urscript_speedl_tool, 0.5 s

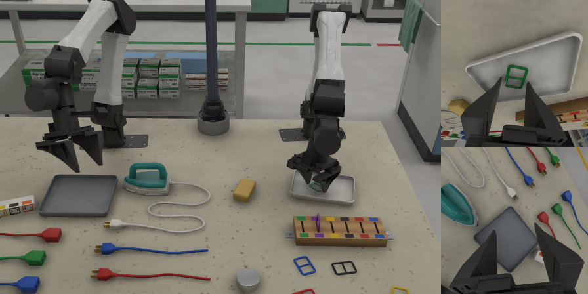R -314 693 924, 17 86 -47, -47 -35 -81, 75. L 253 796 977, -15 98 -16, 72 0 -70, 49. Camera 813, 0 57 82, 100 0 0

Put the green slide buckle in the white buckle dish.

speedl(in_tool([0.000, 0.000, 0.000, 0.00, 0.00, 0.00]), a=5) # right
rq_move(0) # right
speedl(in_tool([-0.012, 0.005, -0.033, -0.03, -0.07, 0.00]), a=5) # left
rq_move(41) # left
